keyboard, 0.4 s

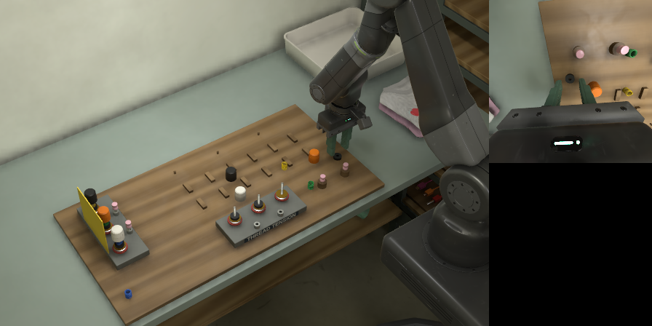R 226 1262 1333, 0 100 0, -83 0 -56, 33. Base. Camera 2091, 0 70 71, 100 0 0

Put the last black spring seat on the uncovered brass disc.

> d1 f20
